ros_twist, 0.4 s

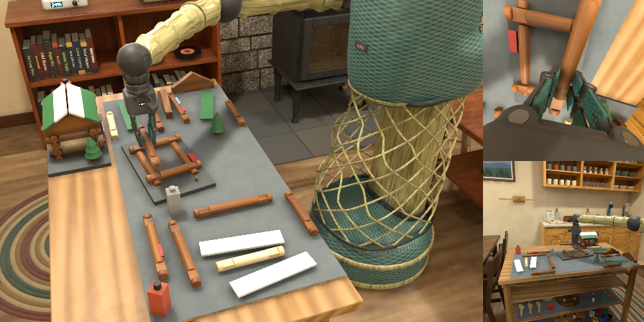R 991 18 113, -1 1 -100, 99 -16 -1, 23. Base. Camera 1331 1179 851, -40 -71 -57, -87 49 -1

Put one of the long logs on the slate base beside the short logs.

twist: {linear: {x: 0.026, y: -0.061, z: -0.071}, angular: {x: 0.01, y: 0.00, z: 0.25}}
gripper: {position: 0.013}
cmd_vel: {linear: {x: 0.000, y: 0.000}, angular: {z: 0.000}}
